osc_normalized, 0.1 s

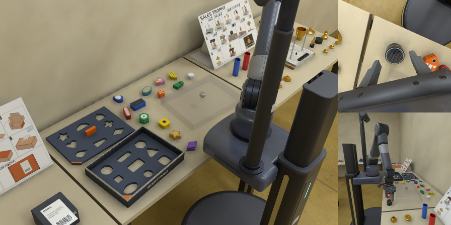R 240 -303 62, -1 1 -100, -64 77 1, 66. Base. Camera -523 1036 1232, 54 -54 -65, -69 -72 2

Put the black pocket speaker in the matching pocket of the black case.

[-0.001, 0.000, -0.060, -0.012, 0.001, 0.001, -0.20, 0.000, 0.000, 0.000]
